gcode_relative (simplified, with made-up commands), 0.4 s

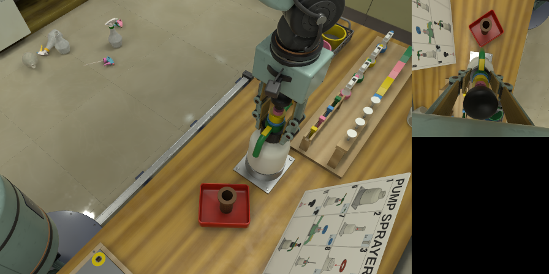R 630 -500 950, 0 0 -100, 5 100 0, 57. Base. Camera 176 -671 1597, 42 36 -83, 62 -78 -2

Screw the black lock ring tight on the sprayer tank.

G91 G1 X0.4 Y0.4 Z-0.3 A0.1 B0.1 C-11.8 S44.6
